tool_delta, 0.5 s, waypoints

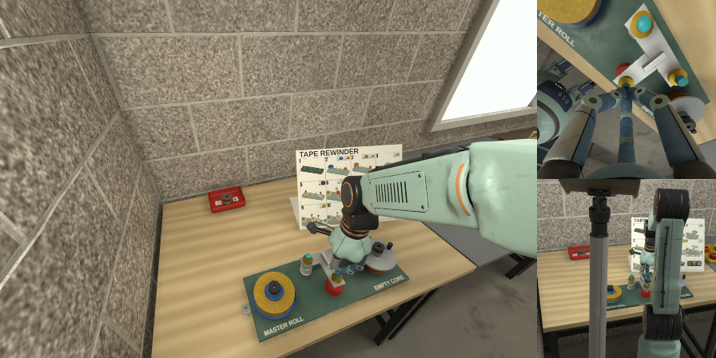R 189 512 312, 0 100 -1, 80 0 59, 0, tips 0 -7 148, 7 4 148, -7 4 148. Base. Camera 619, 0 58 81, 100 0 0

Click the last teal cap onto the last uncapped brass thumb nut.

R501500517500500500500t500507496i491494495m509495494
